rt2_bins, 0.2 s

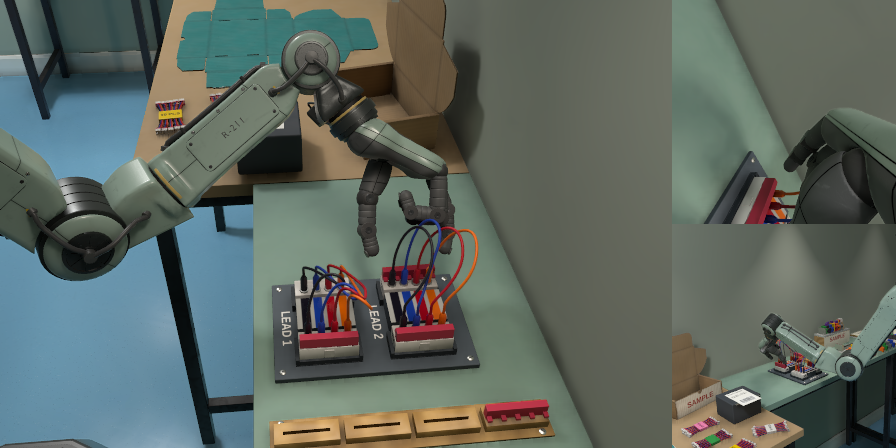R 674 100 78, -2 -56 -83, 100 -2 -1, 52, tips 19 8 149, 20 105 150, 8 52 89, -13 48 80. Base. Camera 516 -525 633, 8 77 -64, 100 -9 1

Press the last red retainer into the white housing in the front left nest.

0 128 128 128 128 128 128 141 128 128 128 128 128 128 128 128 128 128 128 128 128 128 128
